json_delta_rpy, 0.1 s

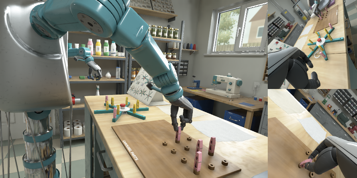R 398 -531 71, -3 1 -100, 97 -25 -3, 2, tips 15 33 125, 16 58 126, 6 43 74. L 377 164 153, 0 0 -100, -50 87 0, 6, tips 17 -31 107, 18 -62 108, 6 -44 74. Base. Camera -95 -855 316, 62 76 -19, 78 -62 5

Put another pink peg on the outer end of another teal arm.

{"right": {"position": {"x": -0.1, "y": 0.0, "z": 7.6}, "grip": 0.00, "thumb": {"thumb_x": -0.1, "thumb_y": 5.9, "thumb_z": -1.8}, "index": {"index_x": 0.7, "index_y": -6.1, "index_z": -1.8}, "middle": {"middle_x": 0.0, "middle_y": 0.0, "middle_z": -2.0}}}
